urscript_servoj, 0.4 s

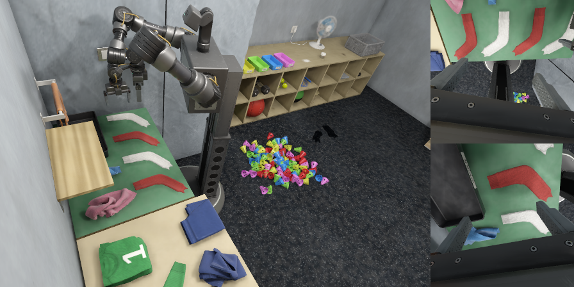R joints 108 8 -119 103 -60 11 -101, 491 -79 1059, 0 0 -100, -97 -26 0, 110. L joints 136 15 -107 128 -59 32 -155, 375 97 1248, 0 0 -100, 0 -100 0, 110. Torso joints 862. Base. Camera 379 1276 2058, -26 -67 -69, -96 22 15
servoj([1.8840, 0.1383, -2.0811, 1.8025, -1.0498, 0.1983, -1.7649]) # right
rq_move(0) # right
servoj([2.3653, 0.2695, -1.8651, 2.2257, -1.0297, 0.5610, -2.7133]) # left
rq_move(0) # left
set_torso([0.862])
set_base([0.000, 0.000, 0.0000])

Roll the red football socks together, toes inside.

servoj([1.8811, 0.1377, -2.0829, 1.7999, -1.0488, 0.1965, -1.7669]) # right
servoj([2.3619, 0.2705, -1.8673, 2.2269, -1.0299, 0.5567, -2.7147]) # left
set_torso([0.859])
set_base([0.000, 0.000, 0.0007])
